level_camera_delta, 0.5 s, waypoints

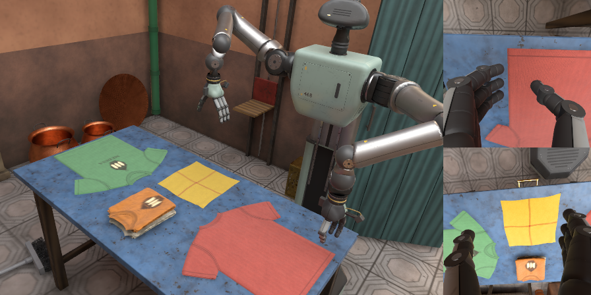R -5 636 1457, 0 100 0, 77 0 -63, 126, tips 0 -75 145, 23 74 147, 0 74 147, -23 74 147. L 415 829 921, 1 100 0, -67 1 -74, 39, tips 0 30 145, 23 -28 147, 0 -28 147, -23 -28 147. Base. Camera 1716, 3 48 87, 100 -6 0

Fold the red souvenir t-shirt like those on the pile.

R500500500 L506530496500495500501t500500500i500500500m500500500r500500500 B500500500
